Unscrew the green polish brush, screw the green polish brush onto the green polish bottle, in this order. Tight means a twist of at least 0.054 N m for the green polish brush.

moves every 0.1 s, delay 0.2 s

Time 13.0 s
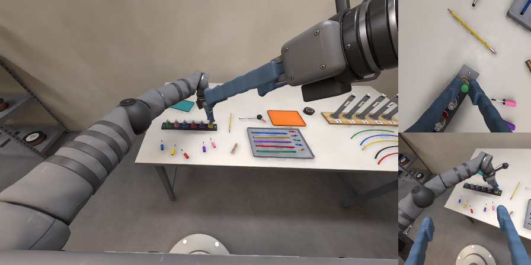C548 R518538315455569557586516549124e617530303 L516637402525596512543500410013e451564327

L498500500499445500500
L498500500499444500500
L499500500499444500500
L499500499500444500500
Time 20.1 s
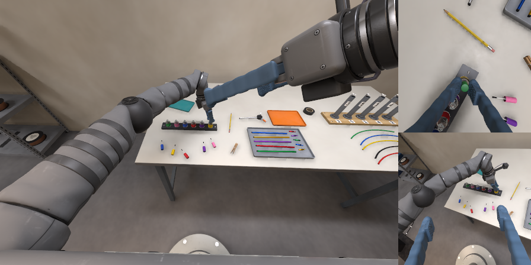C548 R518538315455569557586516549124e617530303 L516637402526596508530500405013e455563326

L500499501500468500500
L499499501500457500500
L499499501500449500500
L499500501500445500500
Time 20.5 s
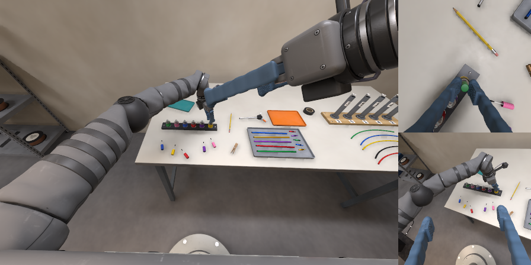C548 R518538315455569557586516549124e618530303 L516637402523596514553500415013e449562327

L499500501500444500500
L499500501500444500500e523500497
L499500500500445500500
L499500500500445500500
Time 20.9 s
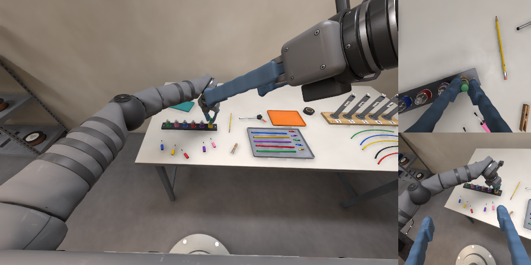C548 R518538315455569557586516549124e617530303 L516637402509596526594500465013e452561327

L499500500500453499500
L500500500500465499513
L500500500500480499500
L500500500500491500500
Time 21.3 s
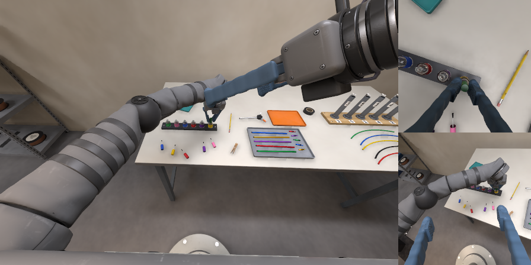C548 R518538315455569557586516549124e617530303 L515637402492596526597500526013e465561324

hold
hold
hold
hold
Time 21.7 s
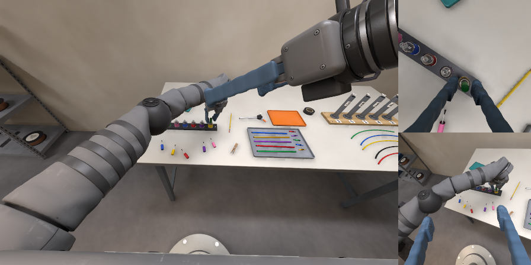C548 R518538315455569557586516549124e617530303 L515637402489596525593500538026e468561323

hold
L500500500500515500500
L501500500500531500500
L500500501500549500500
L501500500500558499500
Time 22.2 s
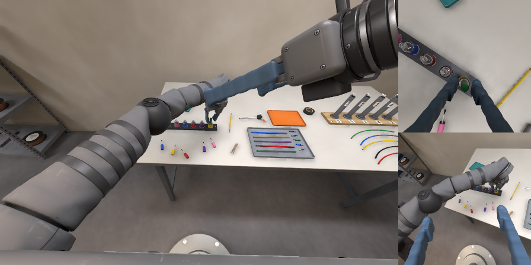C548 R518538315455569557586516549124e617530303 L515637402491596526596501529026e463561325

L501500500500563499500
L500500500500564499500
L501500500500563499500
L501499500500561499500
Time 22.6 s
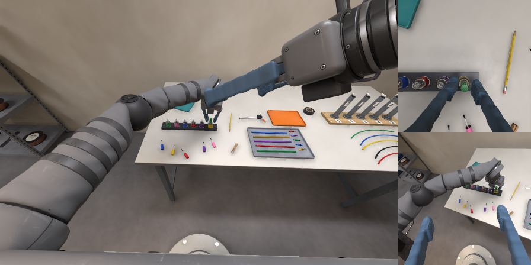C548 R518538315455569557586516549124e617531303 L516637402510596526592501462026e450561327

L501500500500551499500
L501500499500540499500
L500500499500525499500
L500500499500514500474
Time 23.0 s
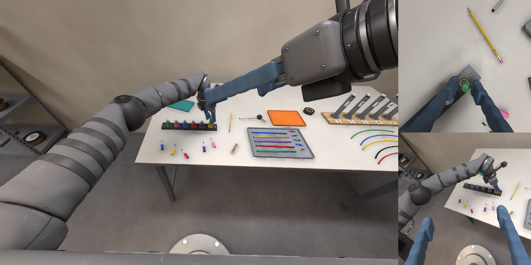C548 R518538315455569557586516549124e617530303 L516637402524596513547500412026e452562327

L500500500500506500500
hold
L500500500
hold
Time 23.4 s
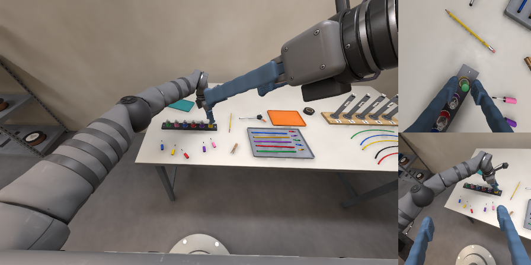C548 R518538315455569557586516549124e617530303 L516637402526596509531500405024e454562327

hold
hold
L499500501500493500500
L499500501500483500500
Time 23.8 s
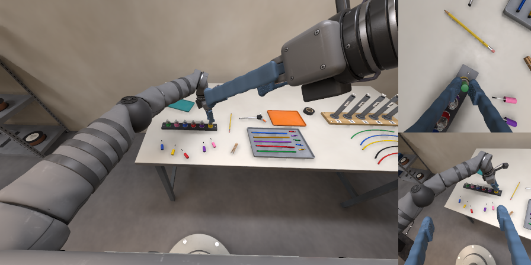C548 R518538315455569557586516549124e617530303 L516637402526596509531500405013e454562327

L499500501500468501500
L499500501500456500500
L499500501500448500500e492500501
L499500501499446500500
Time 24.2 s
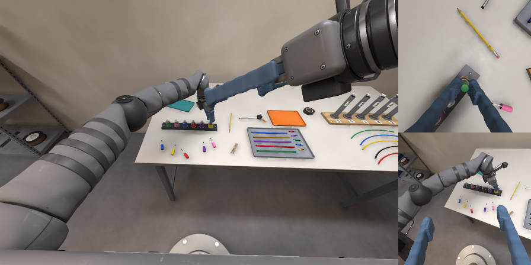C548 R518538315455569557586516549124e617530303 L516637402522596517559501419013e449562327

L499500500499445500500
L499500500500445499500
L499500500500444499500
L499500500500445499500
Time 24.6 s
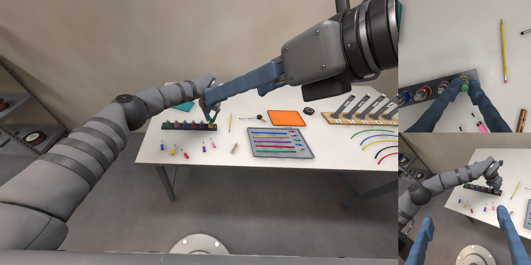C548 R518538315455569557586516549124e617530303 L516637402507596527596501472013e452561327

L499500500500453500500
L500499500500465500500
L500498499500479500500
L500497500
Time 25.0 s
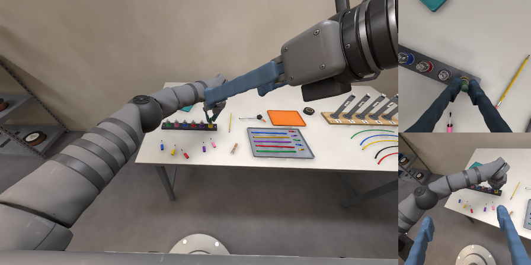C548 R518538315455569557586516549124e617530303 L515637402492596526595500530013e465561324

hold
hold
hold
hold
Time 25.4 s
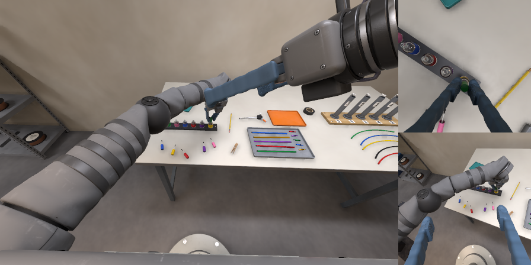C548 R518538315455569557586516549124e618530303 L515636402490596525593500538013e468560323

L500495500
L500490500
L500482500
L500478500
L500475500
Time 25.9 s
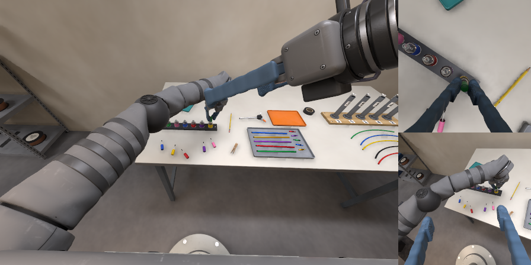C549 R519542314454569557586516549124e618534302 L515637401490596525592500538013e467562322

L499475499
L494477500500499500500
L486479500499497500500
L471483501499491500500
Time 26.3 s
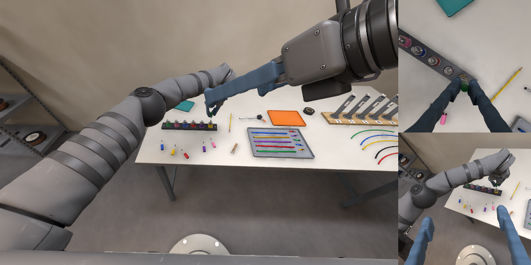C548 R518538315455569557586516549124e617530303 L515624402490596526593500538013e464553325

L458485502499484500500
L449489502500476500500
L445492502499469501500
L444496501499464501500
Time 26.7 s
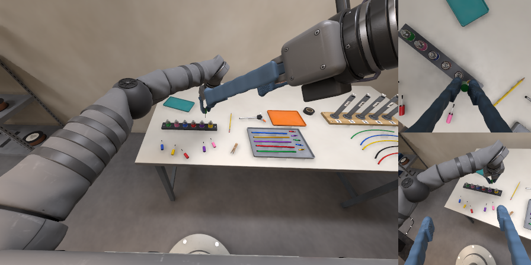C548 R518538315455569557586516549124e617531303 L502619403486596524585499552013e453549328

L444498502499461501500
L444500502500459501500
L445501501500459500500
L445503501500461501500
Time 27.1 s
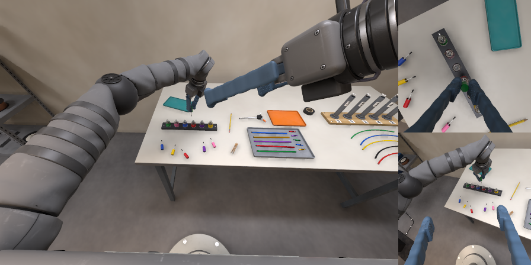C548 R518538315455569557586516549124e617530303 L483618403477596514553500585013e446548329

L445505501500465500500
L446509502499471501500
L449512502500477500500
L461514501500486500500
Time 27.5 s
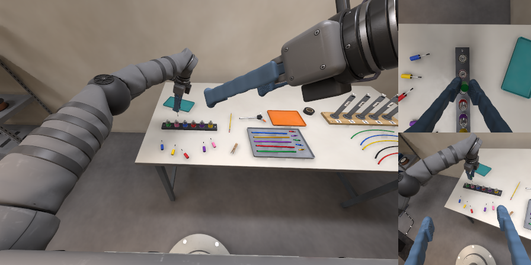C548 R518538315455569557586516549124e617530303 L464619404473596503512500599013e441549329

L475513501500493500500
L489509500
L496504500500499501500
L499502500
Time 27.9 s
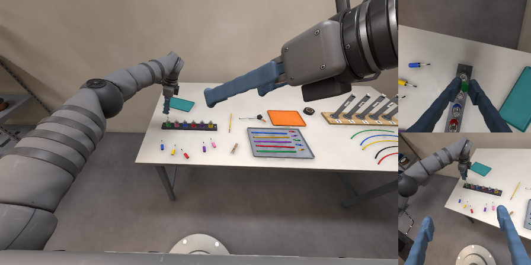C548 R518538315455569557586516549124e618530303 L453624404473596499499500600013e437552329

hold
hold
L500502500e498505500
L500503499
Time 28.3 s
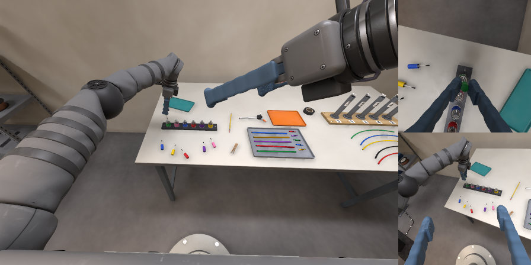C548 R518538315455569557586516549124e617530303 L453624404472596499499500600013e437552329

L500505499
L500505500
L500506500
L500506500
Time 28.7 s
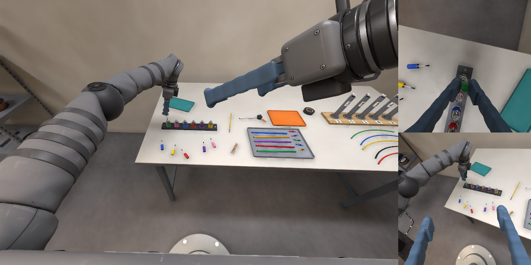C549 R519542314454569557586516549124e618534302 L453630402472596499498500600013e437558327

hold
L500502500
hold
hold
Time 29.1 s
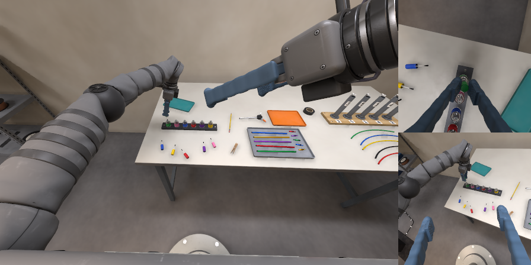C548 R518538315455569557586516549124e617530303 L453627404472596500499500600013e437555329

L500506500
L500511500
L500517500
L500518500
L500516500
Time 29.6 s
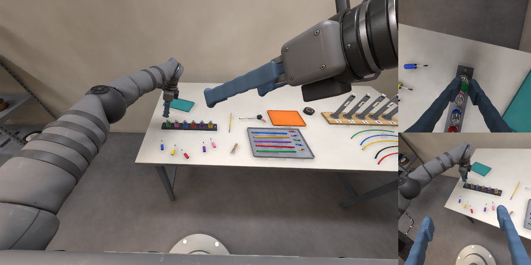C548 R518538315455569557586516549124e617530303 L453630404472596499499500600013e437556329

L500513500
L500510501
L500508500
L500506500
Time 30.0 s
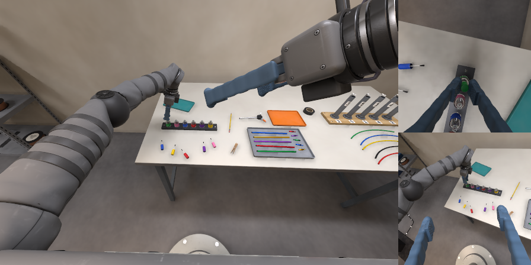C549 R519542314455569557586516549124e618534302 L453639402472596499498500600013e439563327

L500505500
hold
hold
hold
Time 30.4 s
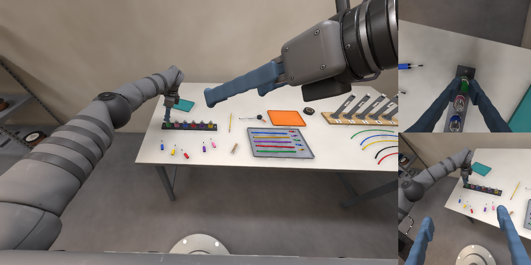C548 R518538315455569557586516549124e617530303 L452637404472596499499500600013e439560328

L501502500500507500500
L500502501500516500500
L500502501500531500500
L500502501500544499500
L500502501500553499500
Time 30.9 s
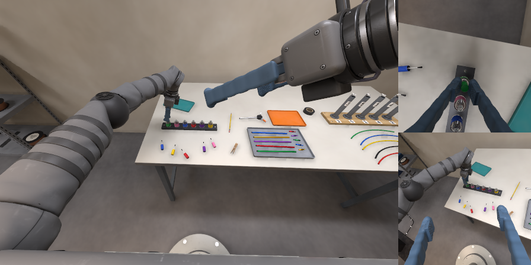C548 R518538315455569557586516549124e617530303 L452637404472596502510500600013e433560328

L500502501500556499500
L500502501500557500500
L500502501500557501500
L501502501500557501500
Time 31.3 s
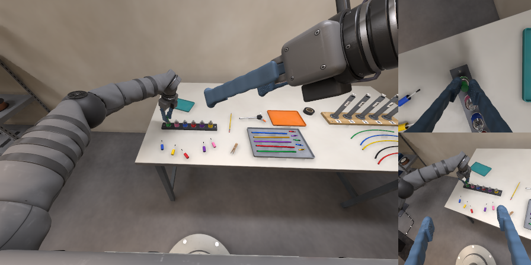C548 R518538315455569557586516549124e618531303 L453637404480596518565499576013e416558326

L501502501500557501500
L501502501500557500500
L501502501500557500500
L500502500500557501500
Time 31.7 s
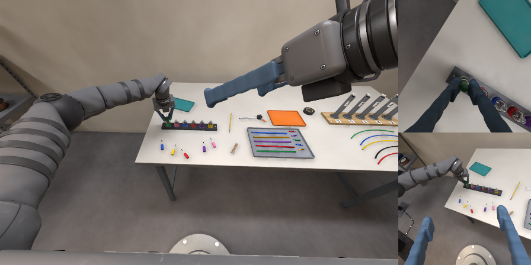C548 R518538315455569557586516549124e617531303 L453637404495596527598500518013e404558322

L500502500500557501500
L500502500501556501500
L500502500501556500500
L500502500501557500500
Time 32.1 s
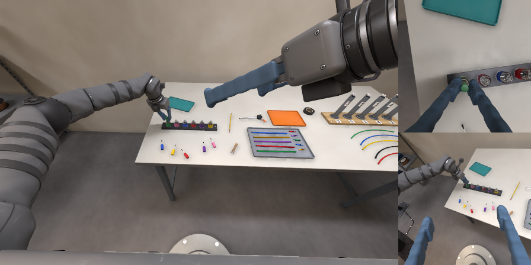C548 R518538315455569557586516549124e618530303 L453637404514596523587499451013e400558320

L500502500501557501500
L500502500501557501500
L500502500502555500500
L500502500501545500500
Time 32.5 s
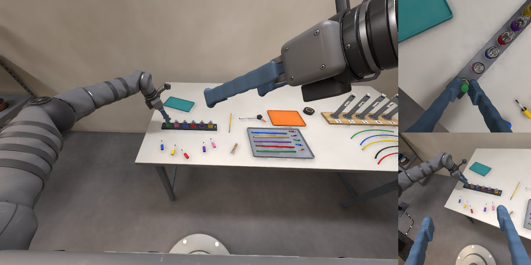C548 R518538315455569557586516549124e617530303 L454637404526596510538499407013e407559323

L500502501501533500500
L500502501501519501500
hold
hold
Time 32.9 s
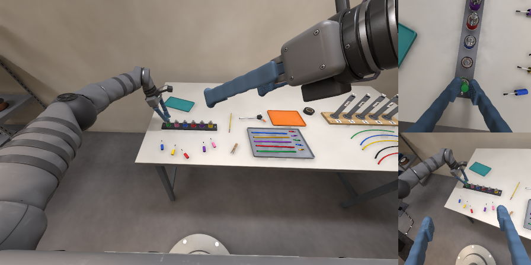C548 R518538315455569557586516549124e617530303 L454637404528596496488499401013e420559326

L499502501501501500500
hold
hold
L500502501500500500513
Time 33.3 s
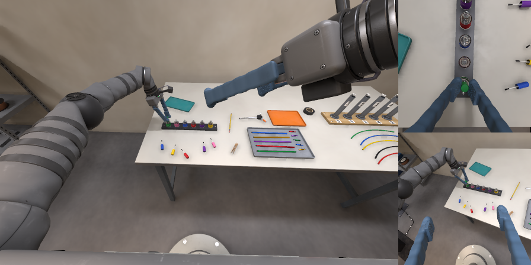C548 R518538315455569557586516549124e617530303 L454637404527596495483500401013e420559326

hold
hold
hold
hold
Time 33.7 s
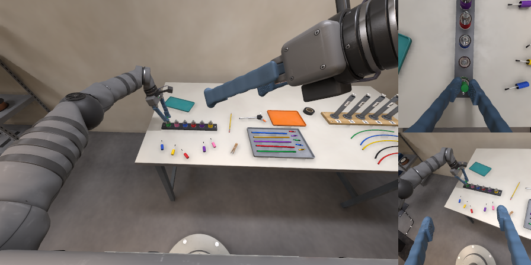C548 R518538315455569557586516549124e617530303 L454637404527596495483500401013e420559326

hold
L500499500500497500500
L499499501500484500500
L499498500500468500500
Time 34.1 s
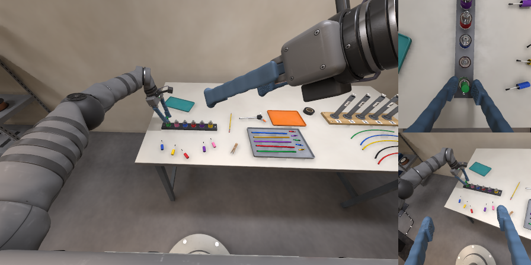C548 R518538315455569557586516549124e617530303 L454638404527596495483500401027e420560326

L499499500500454500500
L499499500500447500500
L500499501500442500500e466502486
L500499500500440500500e475508488
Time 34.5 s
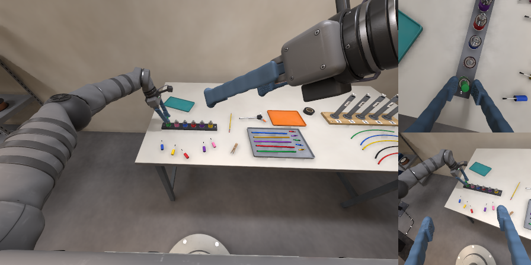C548 R518538315455569557586516549124e618531303 L453637404526596506521500402027e407559323

L500500500500438500500
L499501500500436500500
L499500501500433500500
L500500501500432500500
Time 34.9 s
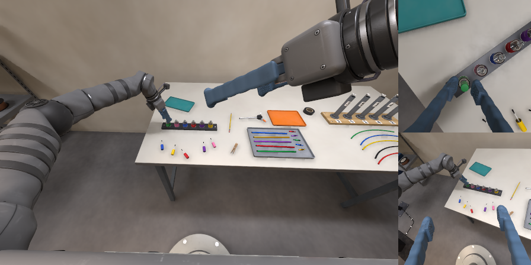C548 R518538315455569557586516549124e618531303 L453637404515596522581500441027e400560320

L500500501501432500500
L499500500500432500500
L499500499500432501500
L500500499500433501500
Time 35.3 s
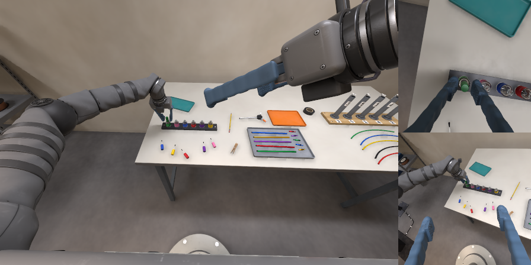C548 R518538315455569557586516549124e617530303 L453637404495596527598500517027e407560323

L500500499500433501500
L500500499500433501500
L500500499500440501500
L501500499500453501500
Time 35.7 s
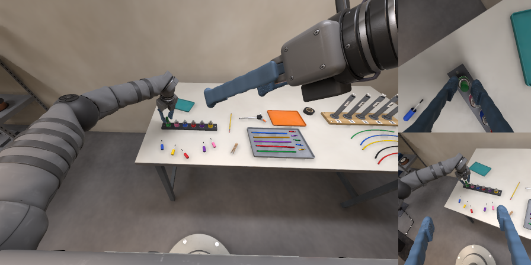C548 R518538315455569557586516549124e617530303 L452637404478596515555500584027e424560327

L500499499500469501500
L500500499500483500500
L500500500500492500474
hold
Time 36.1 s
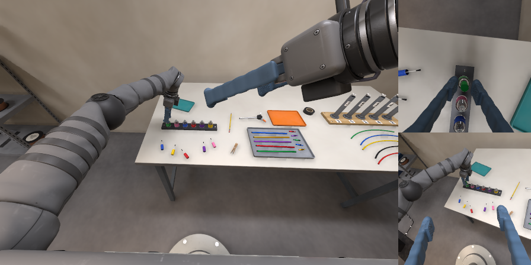C548 R518538315455569557586516549124e617530303 L452637404473596501504500600027e438561328

hold
hold
hold
hold
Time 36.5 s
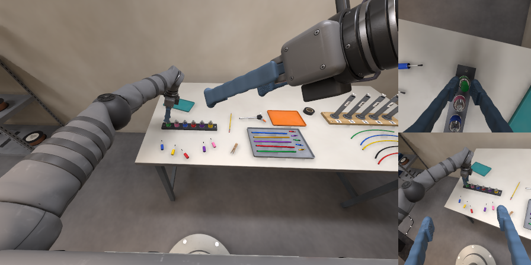C548 R518538315455569557586516549124e617530303 L453637404473596499499500600014e439561328

L500500500500506500500
L500500500500515500500
L500500501501530500500
L500500501501545500500
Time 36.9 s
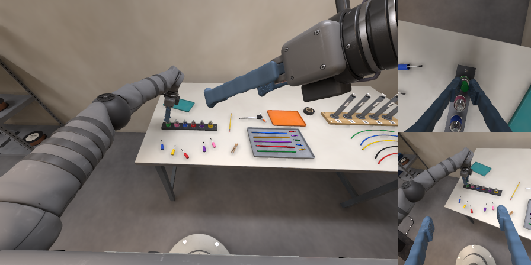C549 R519542314454569557586516549124e618534302 L453641402473596501505500600013e437565326

L500500501500555500500
L500500501500560500500
L500500501499561500500
L500500501499562500500
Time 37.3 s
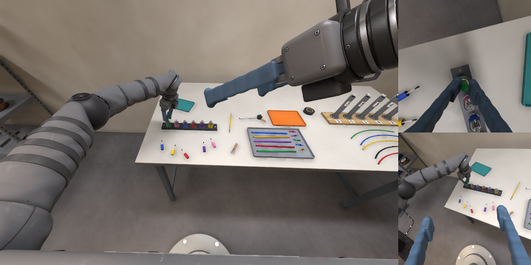C548 R518538315455569557586516549124e618531303 L453637404478596517561500579013e419560326

L500500500500562500500
L500500500500562500500
L501500500500562500500
L501500500500561501500
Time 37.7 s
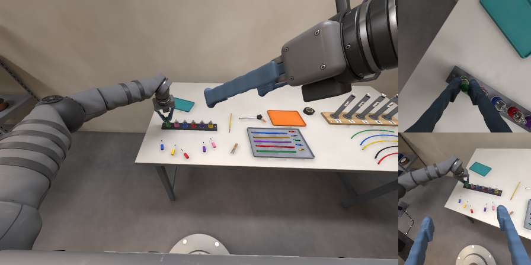C548 R518538315455569557586516549124e617531303 L453637404493596527597499526013e408559323

L501500500500561501500
L500500500501561500500
L500500500501561500500
L500500500501560500500
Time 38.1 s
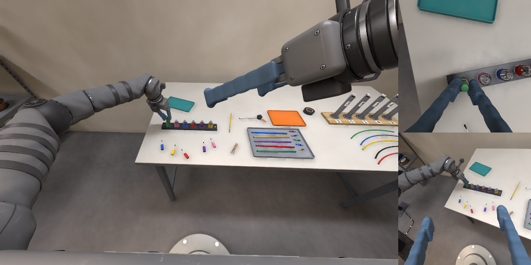C548 R518538315455569557586516549124e618530303 L453638404515596522584499446013e400560320

L500500500501559501500
L500500500501558500500
L500500500502554500500
L500500500502544500500
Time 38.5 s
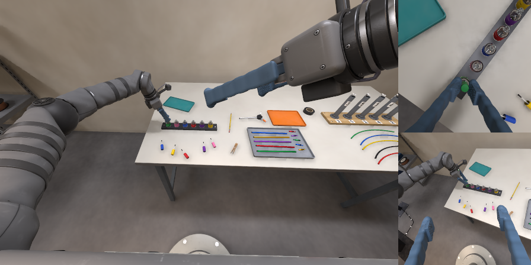C549 R519542314455569557586516549124e618534302 L454642402527596507528499404013e408564321

L500499500502531500513
L500499500501517500500
hold
L500500501501502501500
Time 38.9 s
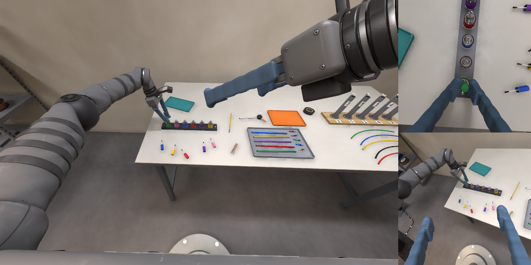C549 R519542314455569557586516549124e618534302 L454642402528596496487500401013e418564324

L500501501
hold
L500500500500500500500
hold
